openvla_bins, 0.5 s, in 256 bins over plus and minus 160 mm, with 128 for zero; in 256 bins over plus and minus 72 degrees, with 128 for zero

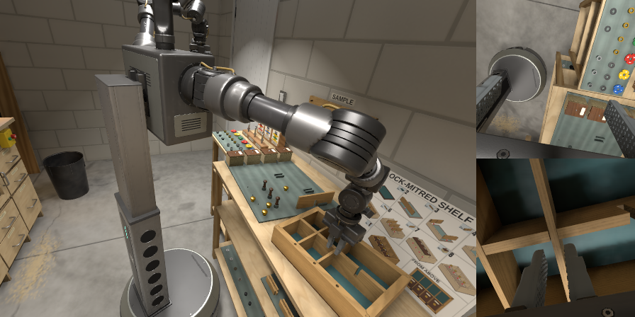R 312 290 710, -9 88 47, 53 44 -73, 20. L -223 -528 1269, -9 88 47, 93 -9 34, 110. Base. Camera 1519, 8 -88 -47

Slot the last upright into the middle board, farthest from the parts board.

137 81 183 128 134 130 46 128 128 128 128 128 128 255 128 128 128
